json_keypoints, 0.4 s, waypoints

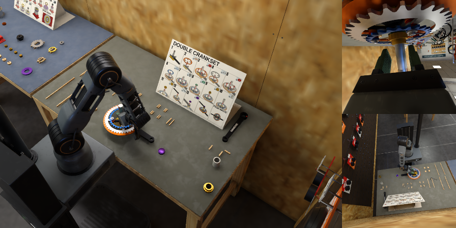R 372 10 99, 24 75 -61, -95 30 -1, 43. Base. Camera -278 -723 1273, 51 36 -78, 58 -82 0
{"arm": {"points": [343.0, -80.9, 171.8, 402.3, 0.0, 98.9, 342.1, 19.0, 98.2]}, "base": [0.0, 0.0, 0.000]}

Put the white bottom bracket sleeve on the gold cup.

{"arm": {"points": [342.6, -233.4, 183.4, 416.4, -165.0, 110.2, 357.9, -134.3, 109.8]}}
